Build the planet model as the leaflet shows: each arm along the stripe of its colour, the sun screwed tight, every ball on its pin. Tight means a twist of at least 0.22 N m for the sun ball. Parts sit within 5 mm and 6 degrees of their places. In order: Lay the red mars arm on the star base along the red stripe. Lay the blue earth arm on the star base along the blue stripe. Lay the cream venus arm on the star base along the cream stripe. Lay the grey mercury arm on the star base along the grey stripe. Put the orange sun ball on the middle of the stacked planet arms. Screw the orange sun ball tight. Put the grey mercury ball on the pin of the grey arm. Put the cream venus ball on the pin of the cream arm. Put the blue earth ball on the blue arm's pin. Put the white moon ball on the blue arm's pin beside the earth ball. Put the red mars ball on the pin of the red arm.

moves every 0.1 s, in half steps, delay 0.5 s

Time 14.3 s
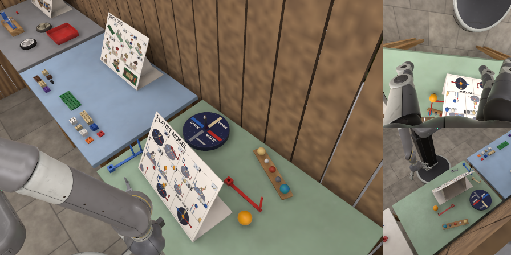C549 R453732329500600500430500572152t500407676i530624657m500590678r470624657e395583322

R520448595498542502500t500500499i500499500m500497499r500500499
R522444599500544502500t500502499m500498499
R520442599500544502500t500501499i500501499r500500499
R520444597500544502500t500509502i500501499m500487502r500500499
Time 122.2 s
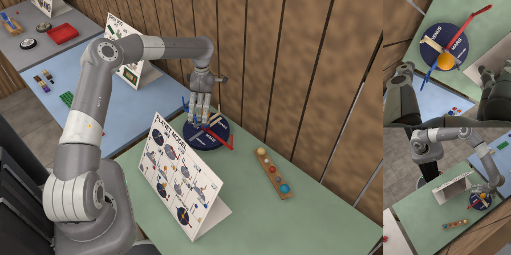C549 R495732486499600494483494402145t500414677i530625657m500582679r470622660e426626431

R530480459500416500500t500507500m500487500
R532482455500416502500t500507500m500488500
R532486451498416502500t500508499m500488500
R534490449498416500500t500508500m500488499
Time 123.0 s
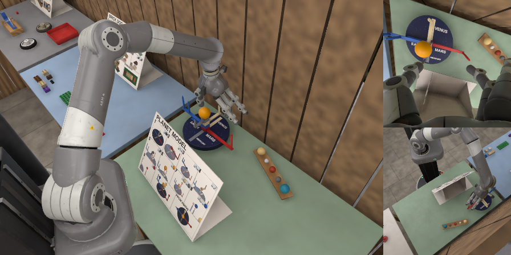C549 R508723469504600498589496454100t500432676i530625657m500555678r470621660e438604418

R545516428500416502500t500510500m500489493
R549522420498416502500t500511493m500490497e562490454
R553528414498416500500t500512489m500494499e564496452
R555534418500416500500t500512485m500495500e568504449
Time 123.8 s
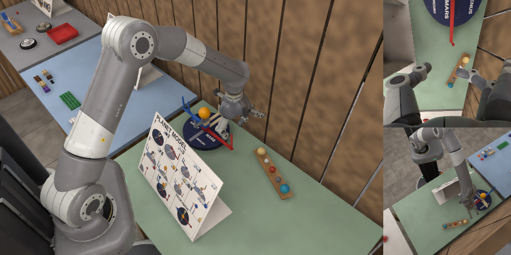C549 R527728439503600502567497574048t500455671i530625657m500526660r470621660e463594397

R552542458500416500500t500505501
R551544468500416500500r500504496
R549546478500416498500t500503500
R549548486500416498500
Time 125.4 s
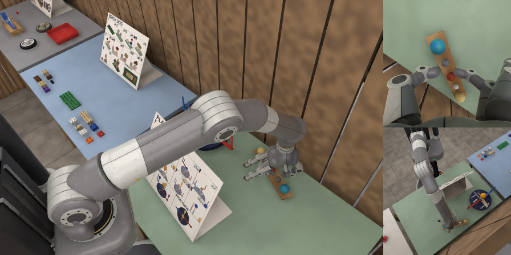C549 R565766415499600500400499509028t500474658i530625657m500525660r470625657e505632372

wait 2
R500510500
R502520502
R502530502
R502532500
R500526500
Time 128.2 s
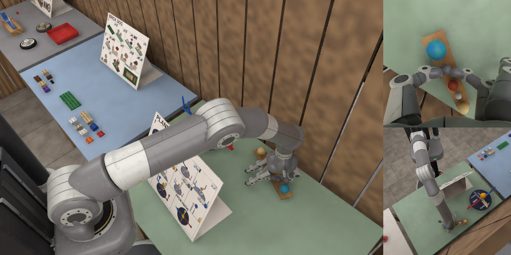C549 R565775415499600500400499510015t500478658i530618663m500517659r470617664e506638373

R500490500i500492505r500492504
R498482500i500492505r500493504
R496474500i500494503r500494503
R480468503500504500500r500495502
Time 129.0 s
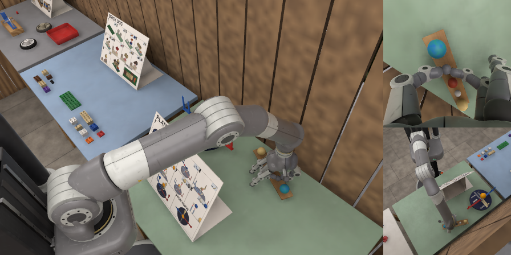C549 R565771415500600500400500510015t500479658i530599675m500517660r470599674e506635373

R408452546500510500500
R412450553500510502500
R414450557500510502500
R414450557498510502500
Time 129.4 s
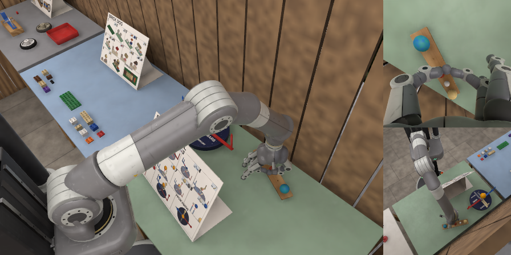C549 R551762419500600500401499517015t500479658i530597676m500517660r470595676e500621375

R414450559498508502500e443456534
R416450561500508502500e443460532
R418454561500510502500
R419458565500510502500
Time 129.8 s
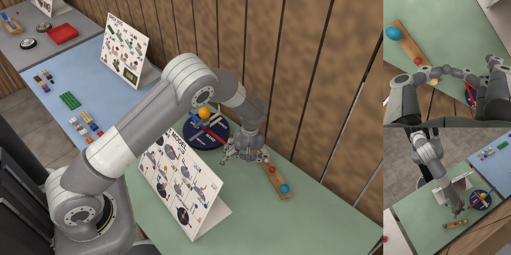C549 R531751431500600501403500525015t500479658i530596676m500517660r470595676e489607381

R421462569500510502500
R423468575500510502500
R425478583500512500500
R431490587500514500500
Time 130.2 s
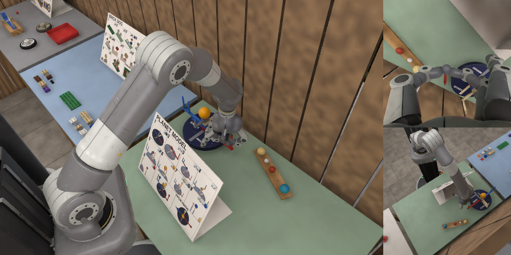C549 R512740444500600500405500532015t500479658i530596676m500517660r470595676e476598388

R437500588500512500500
R451512574500510500500
R466522553500508500500
R481526529
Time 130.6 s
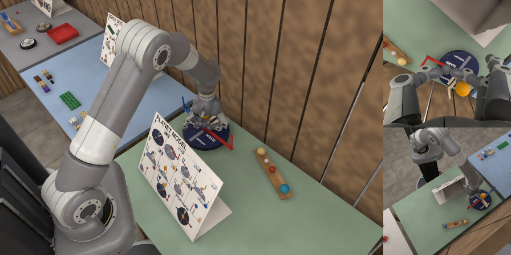C549 R495733461499600501408499540015t500479658i530596676m500517660r470595676e465595396

R494522512
R498512502502500500500
hold
R500500498
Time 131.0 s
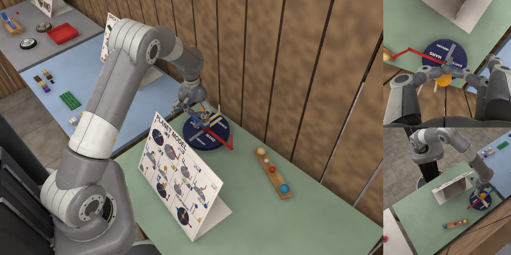C549 R483736477500600500412500547015t500479658i530596676m500517660r470595676e459601406

hold
hold
R500500500
hold
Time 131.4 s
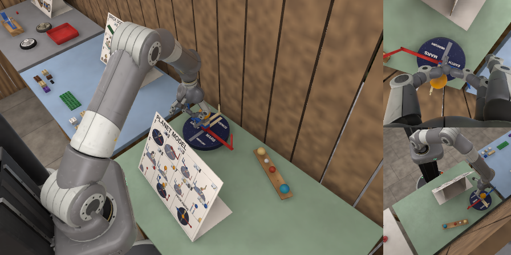C549 R482739478500600500412500548015t500479658i530596676m500517660r470595676e460604408

hold
R500508500
R502516502
R502518502
R502516500
R500514498
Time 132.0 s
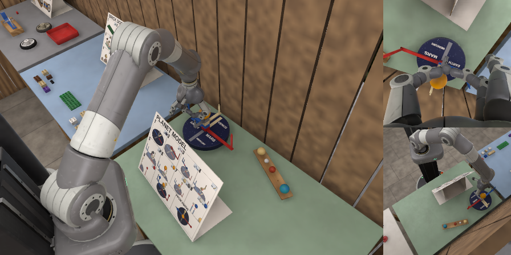C549 R483739478500600500412500548015t500479658i530596676m500517660r470595676e460604408

R500510500
R500508500
R500508500
hold
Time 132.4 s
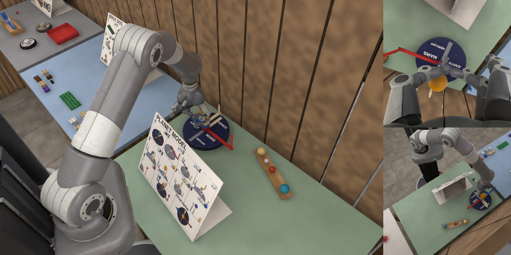C549 R483742479500600500412500548015t500479658i530596676m500517660r470595676e460606410

hold
hold
R500504500
R500508500
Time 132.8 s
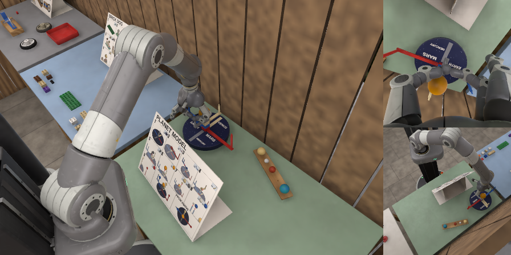C549 R483745479500600500412500548015t500479658i530596676m500517660r470595676e461607410

hold
hold
Rt500502499i500499500m500495497
Rt500501500m500498499
R500500498500498500500t500499500i500501500m500501500
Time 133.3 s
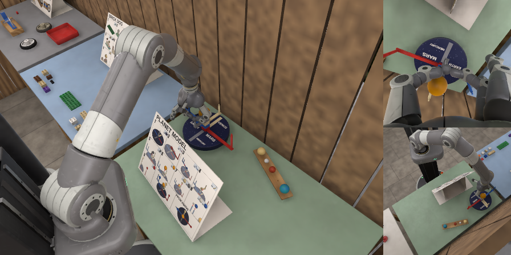C549 R483745479500600500412500548015t500479658i530596676m500517660r470595676e461608411

R500500498500496500500t500498500i500501500m500502500
Rt500496500m500504500
Rt500495500m500505500
Ri500514492m500506500r500514493
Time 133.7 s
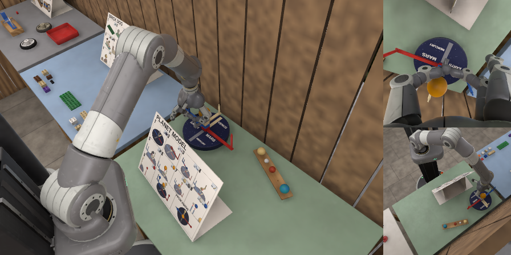C549 R483746479500600500412500548015t500478658i530595676m500516660r470595676e461608411

Rt500498500i500521487r500520489
R500498500t500498500i500520487m500504500r500522486
R500486500t500495500i500514490m500506500r500515489e492490498
R504470498i500510492r500511491e490480492
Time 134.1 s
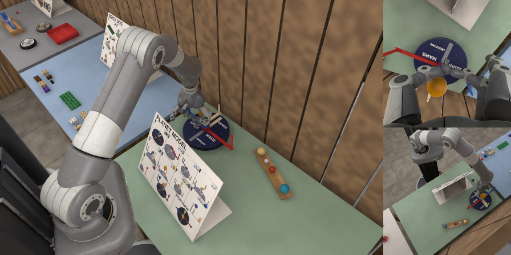C549 R483746478500600500411500546020t500476658i530596676m500519660r470595676e461608411

R520452489502502500500i500507494r500507494
R543444478502504500500
R573448465502506500500i500502498r500502498
R598460460502510498500
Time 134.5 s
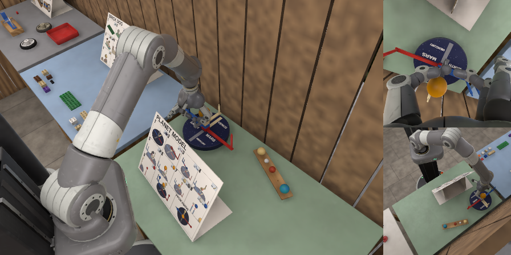C549 R483746479500600500411499546028t500473658i530615665m500525660r470615665e461607410

R613472472502512498500i500501499
R618484491504514498500r500501500
R620498503504514498500
R620508507504514496500
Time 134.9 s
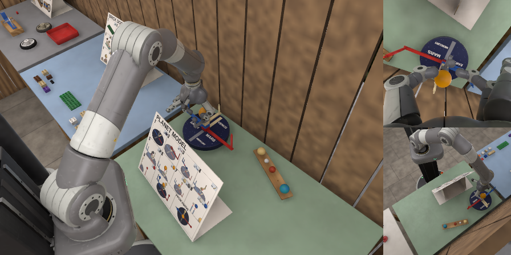C549 R489735475500600502412499548037t500469658i530623658m500529660r470624658e463600404

R612528494504512496500
R603550474504510496500
R586568453502508496500
R568578439502506496500
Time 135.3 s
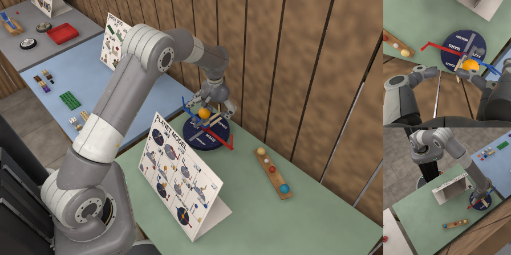C549 R514730471501600504417499556037t500468658i530624657m500529660r470625656e473605399

R557582432
R549582434502502498500
R536572449
R523558469
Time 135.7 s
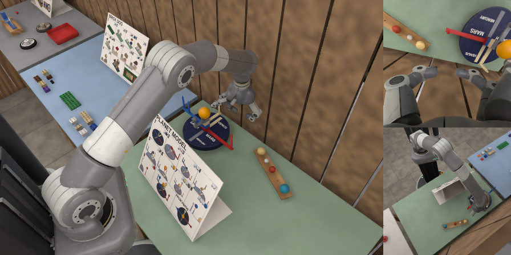C549 R538738468503600506422499563037t500468658i530625657m500529660r470625657e484618398

R511540486
R502524496
R498510500
R498502500
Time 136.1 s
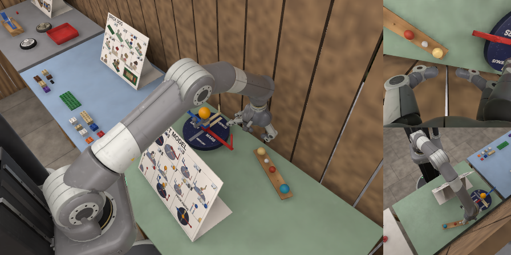C549 R551755453504600507424499565037t500468658i530625657m500529660r470625657e493627393

hold
hold
R500500500
hold
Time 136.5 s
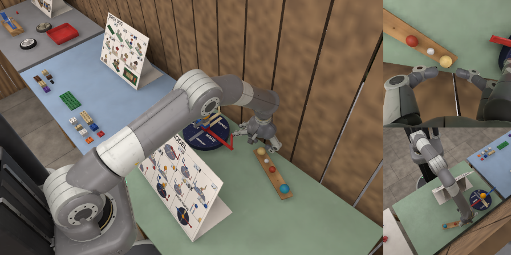C549 R553763451505600507424499565037t500468658i530625657m500529660r470625657e494632393

hold
R502512500
R504524500
R504534500
R502538500e502530510
R502530500
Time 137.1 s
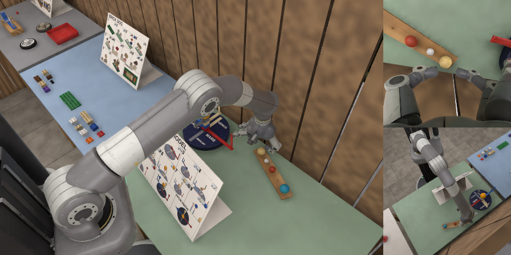C549 R553763451505600507424499565037t500468658i530625657m500529660r470625657e494632393

R500520500
R502508500
hold
R500500500
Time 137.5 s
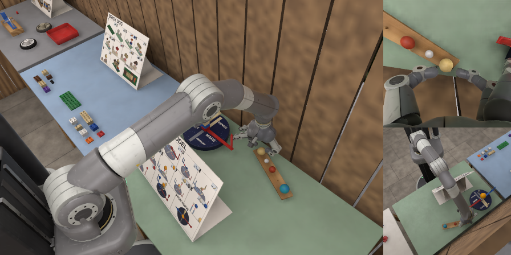C549 R553770451505600507424499565037t500468658i530625657m500529660r470625657e495637394

hold
Rt500505500m500496500
Rt500511500m500489500
Rt500502500i500499501m500497499r500499501
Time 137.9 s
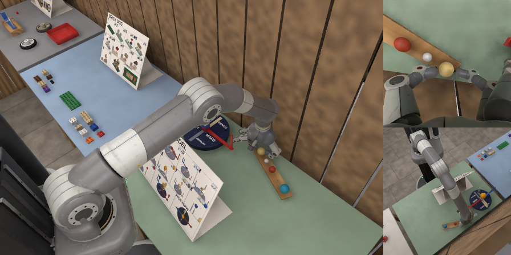C549 R554773451505600507424499565037t500468658i530625657m500529660r470625657e495640395

Rt500502499i500495505m500496498r500496503
Ri500493506r500494506
Rt500503499i500493506m500496499r500493506
Ri500494505r500492506
Rt500504499i500492506m500495499r500492506
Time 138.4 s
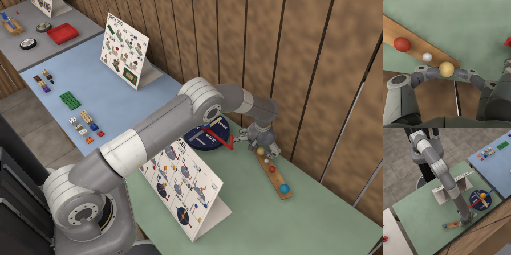C549 R554773451505600507424499565027t500474658i530625657m500524661r470625657e495640395

Ri500492506m500494498r500493505
R500500500t500505498m500493497r500492505
R500492500i500494504r500492505
R500484500i500495503r500492505
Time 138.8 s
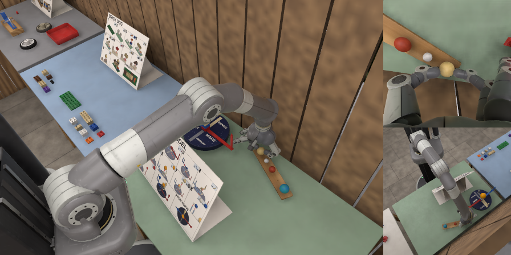C549 R554773451505600507424499565027t500473658i530617663m500523659r470617663e495640395

R498476504r500492505
R494472512i500496502
R477472537500496500500i500495502r500496502
R460470560500492500500
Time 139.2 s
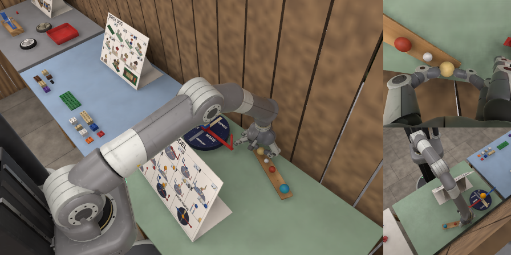C549 R554772451505600507424499565026t500474658i530610669m500523659r470607670e495639395

R452444562500488500500i500495503r500499500
R452414546500484500500i500494503r500498501
R455396530500484500500
R455392524500484502500i500497501r500497501
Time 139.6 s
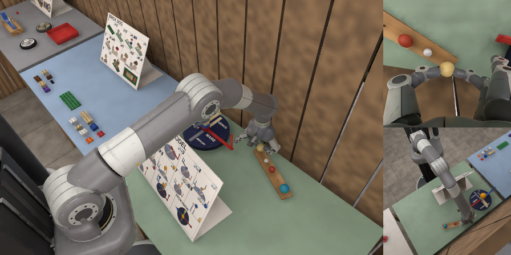C549 R551767455505600507423499564026t500474658i530603672m500523659r470600675e493635396

R455392524500484502500i500498501
R455396526498484500500
R446410542498484502500
R438432562498484502500
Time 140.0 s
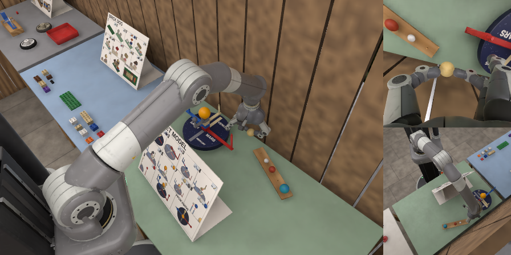C549 R541750466505600508417500555026t500474658i530597676m500523659r470598675e486623399

R437474580498488502500
R438512592500490502500
R442538592500492500500r500499500
R449546586
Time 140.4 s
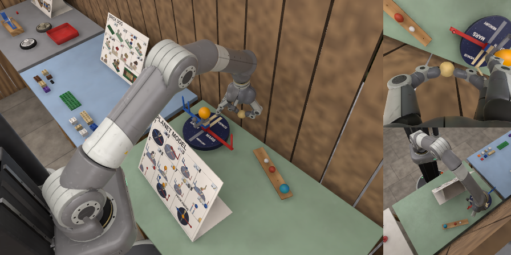C549 R530727472504600509410499545026t500474658i530595676m500523659r470595676e479609397

R461548565500496500500
R478546539
R491534518
R498522506
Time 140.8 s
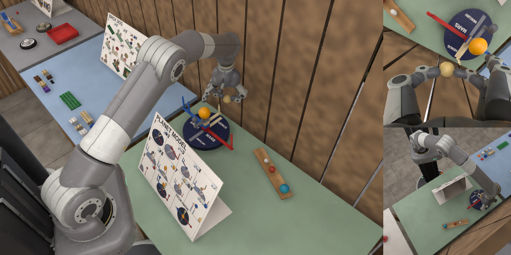C549 R517727491502600508407499537026t500474658i530595676m500523659r470595676e473615407

R500508500
R500504498502500500500
hold
hold
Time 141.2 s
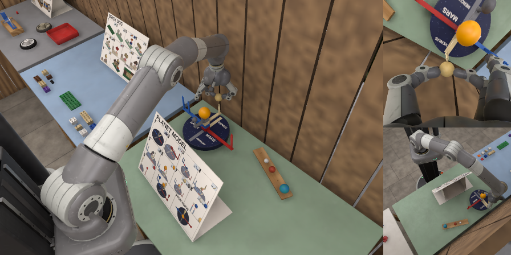C549 R511737501502600507406499535026t500474658i530595676m500523659r470594676e470627415

R500498500
hold
hold
R502508500
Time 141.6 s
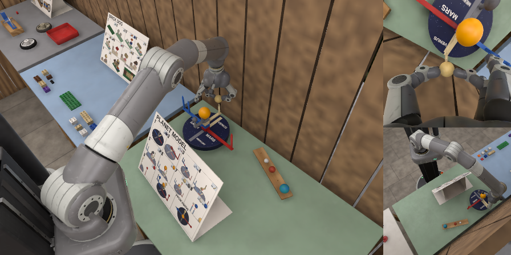C549 R511738501502600508406499535026t500474658i530595676m500523659r470594676e471627415

R502516500
R502518500
R500514500
R500512498
R500510498
R500508500
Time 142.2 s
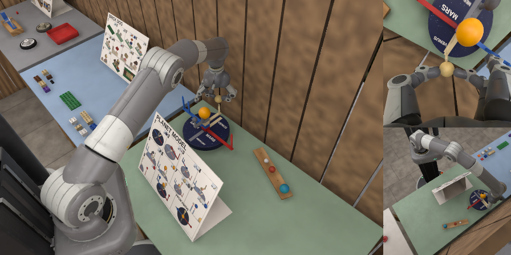C549 R511740502502600508406499535026t500474658i530595676m500523659r470594676e471628415

R500508500
hold
hold
hold
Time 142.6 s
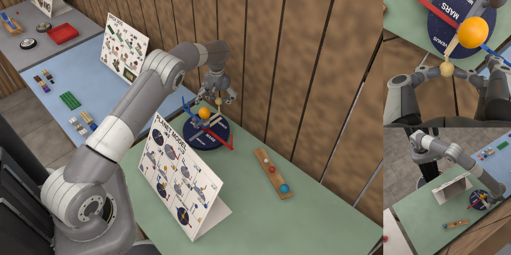C549 R511743501502600508406499535026t500474658i530595676m500523659r470594676e471630416

hold
R500504500
R500508500
hold
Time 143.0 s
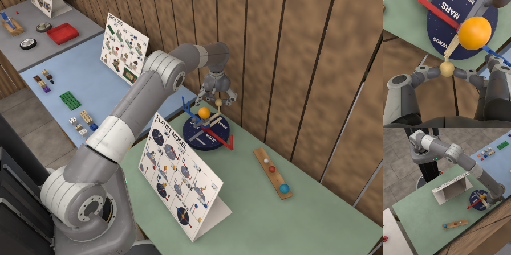C549 R511744502502600508406499535026t500474658i530595676m500523659r470594676e471631416

hold
hold
Rt500504498m500494498
R500500500500498500500t500501499m500498499
